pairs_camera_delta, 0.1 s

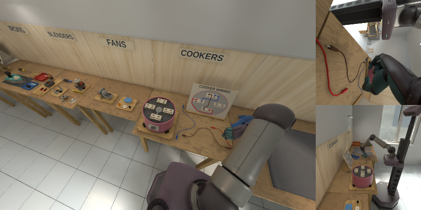R 457 191 737, -54 5 84, -74 45 -50, 14, tips 17 27 107, 18 67 108, 7 44 74, -10 40 66, -22 40 59. Base. Camera 795, 0 -62 -78

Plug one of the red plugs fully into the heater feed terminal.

position x=-9 y=-18 z=+54 rotation rx=-0.1 ry=-3.5 rz=-10.0 grip=+1 thumb thumb_x=+0 thumb_y=+0 thumb_z=+0 index index_x=+0 index_y=+0 index_z=+0 middle middle_x=+0 middle_y=+0 middle_z=+0 ring ring_x=+0 ring_y=+0 ring_z=+0 little little_x=+0 little_y=+0 little_z=-1 | base forward=+0 left=+0 turn_left=+0.0
